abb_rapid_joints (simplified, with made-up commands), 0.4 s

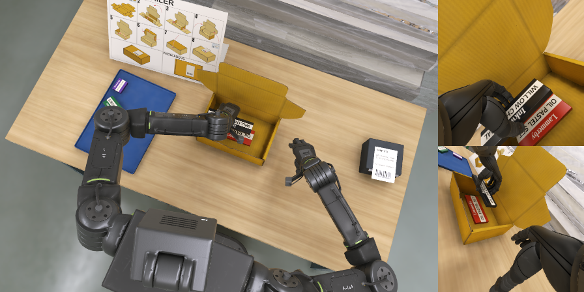R joints 33 55 -50 116 45 -58 22, 480 -184 938, 0 0 -100, 86 51 0, 81, tips 13 -11 103, 18 89 104, 3 90 106, -11 90 103, -23 85 87. L joints 60 29 -86 98 27 -71 74, 537 56 905, -1 0 -100, -100 6 1, 37, tips 13 -13 105, 18 -63 105, 3 -61 105, -11 -60 103, -23 -60 92. Torso joints 809. Base. Camera 95 -60 2165, 26 9 -96, 37 -93 1
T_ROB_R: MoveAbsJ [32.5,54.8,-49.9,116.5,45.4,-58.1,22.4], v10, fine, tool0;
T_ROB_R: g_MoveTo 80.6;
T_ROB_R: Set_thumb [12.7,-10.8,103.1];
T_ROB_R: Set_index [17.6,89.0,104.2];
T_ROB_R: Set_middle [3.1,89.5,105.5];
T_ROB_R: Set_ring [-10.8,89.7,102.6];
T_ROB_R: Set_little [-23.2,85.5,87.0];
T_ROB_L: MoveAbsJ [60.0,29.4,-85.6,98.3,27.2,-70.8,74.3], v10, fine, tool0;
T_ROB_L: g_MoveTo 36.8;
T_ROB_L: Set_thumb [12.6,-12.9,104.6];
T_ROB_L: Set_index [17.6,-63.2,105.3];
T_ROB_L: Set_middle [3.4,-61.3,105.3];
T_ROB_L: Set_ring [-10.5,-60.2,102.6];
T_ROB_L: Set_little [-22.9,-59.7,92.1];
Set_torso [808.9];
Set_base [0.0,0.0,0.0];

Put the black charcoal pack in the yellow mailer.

T_ROB_R: MoveAbsJ [32.6,54.9,-49.8,116.6,45.5,-58.1,22.4], v10, fine, tool0;
T_ROB_R: Set_thumb [12.7,-10.9,103.4];
T_ROB_R: Set_index [17.3,89.3,104.4];
T_ROB_R: Set_middle [3.2,89.1,105.4];
T_ROB_R: Set_ring [-10.8,89.9,102.6];
T_ROB_R: Set_little [-23.9,88.3,85.3];
T_ROB_L: MoveAbsJ [53.7,23.1,-88.9,86.0,19.0,-64.5,79.9], v200, fine, tool0;
T_ROB_L: g_MoveTo 22.2;
T_ROB_L: Set_thumb [11.3,-28.9,101.7];
T_ROB_L: Set_index [17.5,-58.6,104.1];
T_ROB_L: Set_middle [3.3,-53.2,103.0];
T_ROB_L: Set_ring [-10.0,-56.7,101.6];
T_ROB_L: Set_little [-22.9,-60.4,92.1];
Set_base [-0.1,-0.2,0.0];
